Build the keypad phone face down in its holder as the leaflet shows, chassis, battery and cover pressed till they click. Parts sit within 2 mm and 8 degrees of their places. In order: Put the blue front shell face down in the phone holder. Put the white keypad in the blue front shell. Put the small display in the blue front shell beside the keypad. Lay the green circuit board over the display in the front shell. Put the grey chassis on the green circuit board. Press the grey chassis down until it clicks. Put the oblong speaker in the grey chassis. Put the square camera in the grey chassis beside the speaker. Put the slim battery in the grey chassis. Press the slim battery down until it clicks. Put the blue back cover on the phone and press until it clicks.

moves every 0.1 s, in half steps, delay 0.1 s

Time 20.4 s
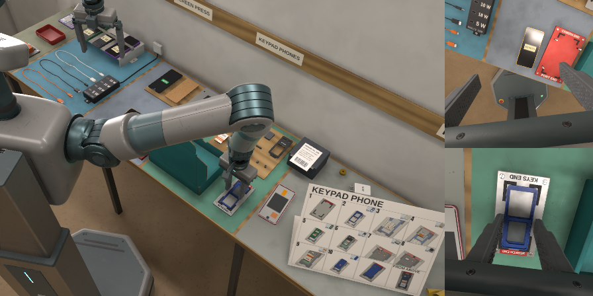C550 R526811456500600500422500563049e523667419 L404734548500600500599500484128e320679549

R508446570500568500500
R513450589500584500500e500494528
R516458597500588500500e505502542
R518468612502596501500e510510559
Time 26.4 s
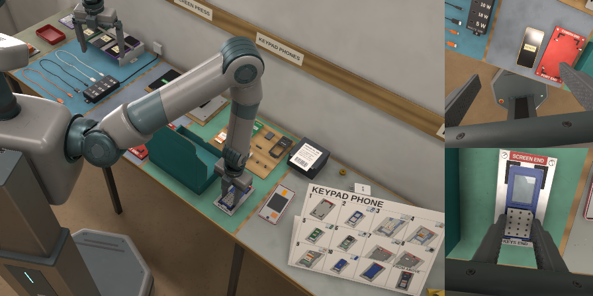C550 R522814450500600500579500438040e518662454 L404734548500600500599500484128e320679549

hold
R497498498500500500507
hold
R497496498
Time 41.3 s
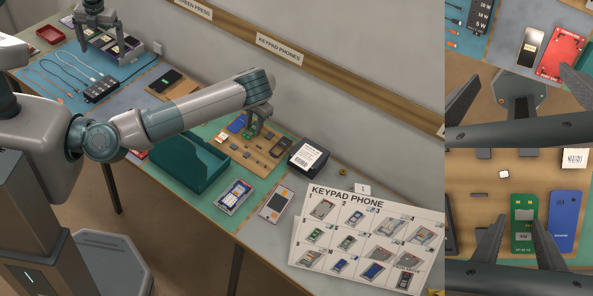C550 R545813531500600500435500576042e528693465 L404734548500600500599500484128e320679549

R496496470500538500500
R496498491
hold
hold
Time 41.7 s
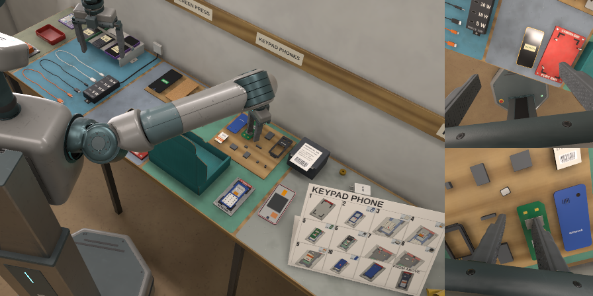C550 R545813525500600500455500589042e529691461 L404734548500600500599500484128e320679549

hold
R497486505500488500511
R497476517500474500500
R498468536500452500500
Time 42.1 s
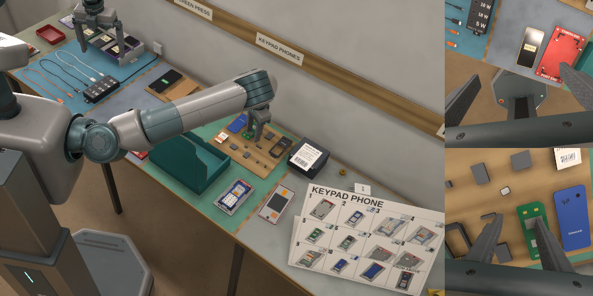C550 R545812526500600500452500588053e529691461 L404734548500600500599500484128e320679549

R498470547500438500500
R497482545500442500500
R497492533501456498500
R498498515501476498500
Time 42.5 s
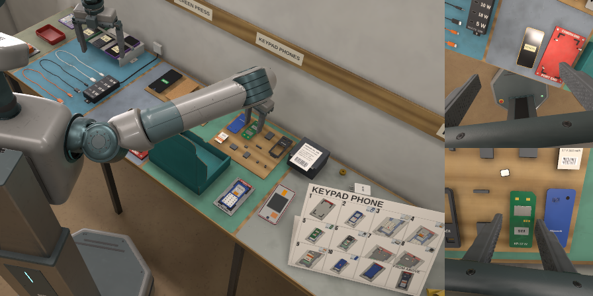C550 R545808533500600500429500570053e528692464 L404734548500600500599500484128e320679549

R497498505
hold
hold
R498496499500500500500
hold
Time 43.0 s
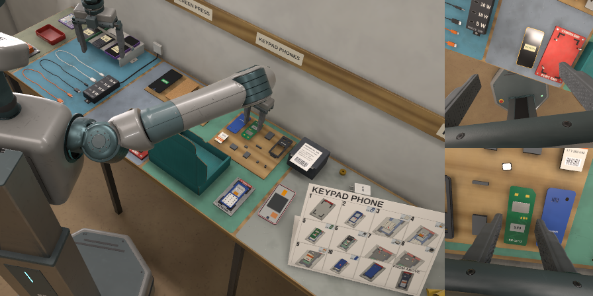C550 R545808535500600500422500562053e528692466 L404734548500600500599500484128e320679549

hold
R499512497
R499528497
R498536496
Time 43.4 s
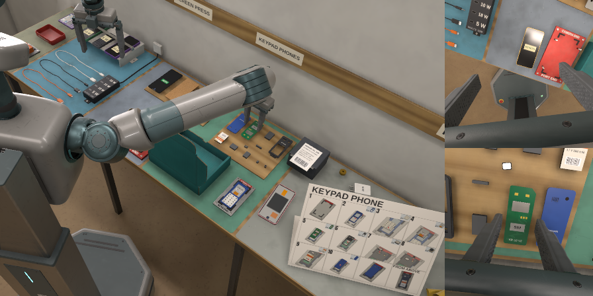C550 R545809535500600500422500562053e528693466 L404734548500600500599500484128e320679549

R497532498
R497518498
hold
hold
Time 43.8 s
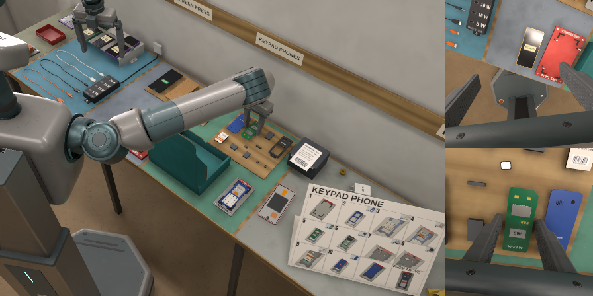C550 R545815535500600500422500562053e528696468 L404734548500600500599500484128e320679549

R497498498
hold
R498498499500500500489
hold
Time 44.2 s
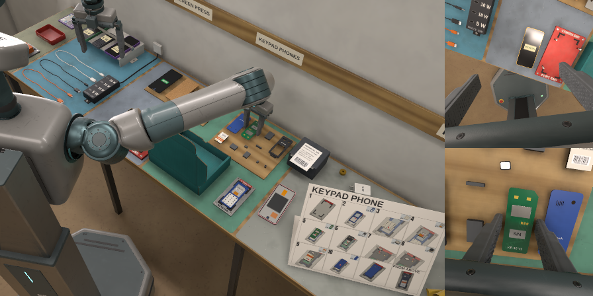C550 R545815535500600500422500562053e528696468 L404734548500600500599500484128e320679549

hold
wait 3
R498488492500512500500
R498480480500528500500
R497480457500558500500
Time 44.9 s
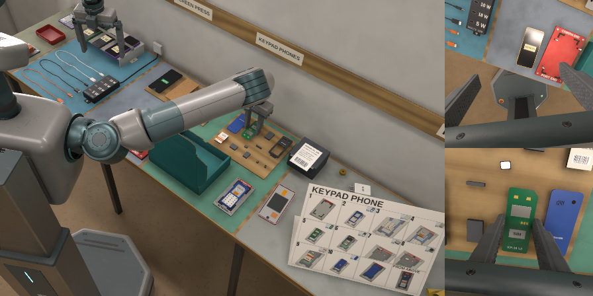C550 R545815535500600500423500563044e528696468 L404734548500600500599500484128e320679549

R496488431500586500500
R494494406500608500500
R493498392500620500500e504458442
R490500386500622500500e499452446
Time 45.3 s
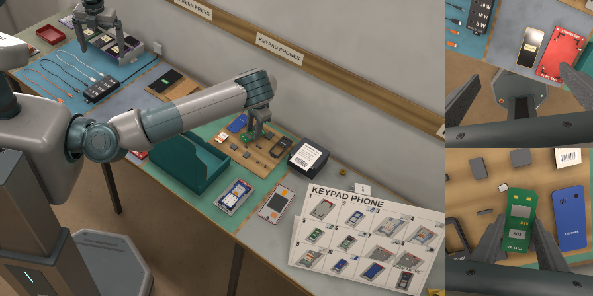C550 R545813525500600500457500590044e529691460 L404734548500600500599500484128e320679549

R490498386500618500500e493448457
R488496394497606501500e489448468
R486496400497596501500e484448479
R484496403497592501500e481450489
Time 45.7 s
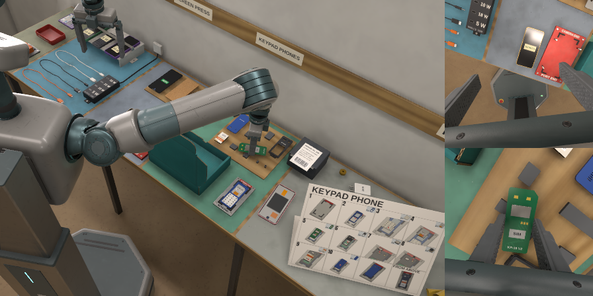C550 R544813506500600501525499597044e528681451 L404734548500600500599500484128e320679549

R483494402499592502500e478448494
R480492398499598502500e476448502
R476490394500604500500e473448507
R470490388498610499500
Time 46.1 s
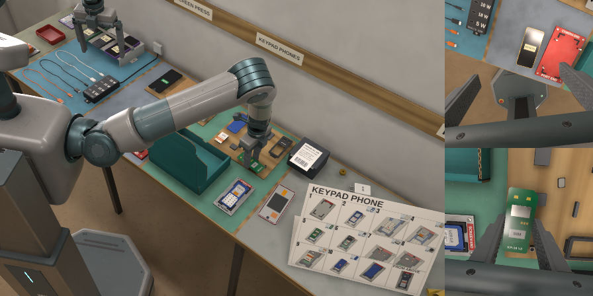C550 R541813489499600501573500568044e524671449 L404734548500600500599500484128e320679549

R464488387497616501500
R457488387497622501500
R450490395499622502500
R446496409500614500500
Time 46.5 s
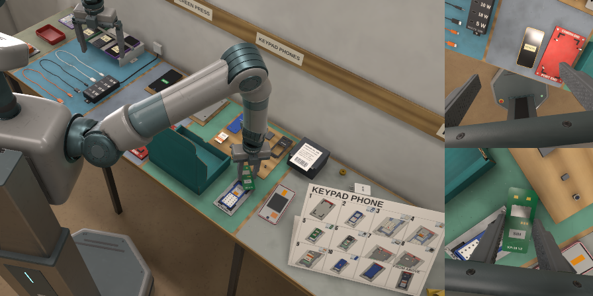C550 R536811470500600500600500507044e519662450 L404734548500600500599500484128e320679549

R447500428500600500500
R457508450497574501500
R470514471497548501500
R482512487
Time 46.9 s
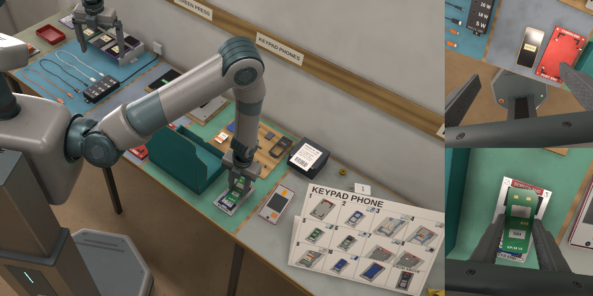C550 R528811457500600501585500447044e517659451 L404734548500600500599500484128e320679549

R490506494500508500500
hold
hold
R498498499500500500500
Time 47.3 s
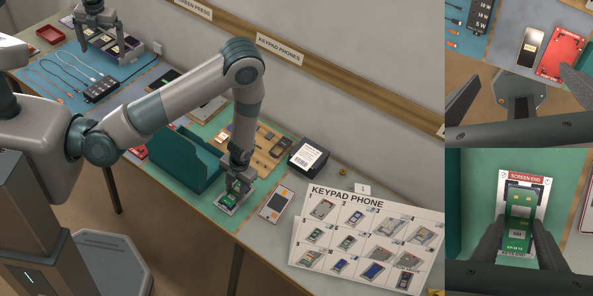C550 R526813455500600500579500439044e518661452 L404735548499600500599501484128e320679549

hold
R500500500
R498502499
R498504499
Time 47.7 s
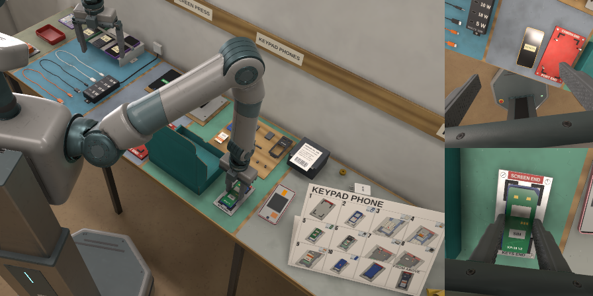C550 R526813455500600500579500439044e518661453 L404734548500600500599500484128e320679549

hold
R498502499
hold
hold
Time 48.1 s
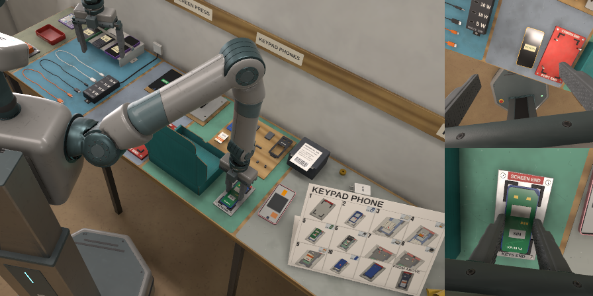C550 R526814455500600500579500439044e518662453 L404734548500600500599500484128e320679549

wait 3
R497498498
hold
hold
R498498499500500500507
hold
hold
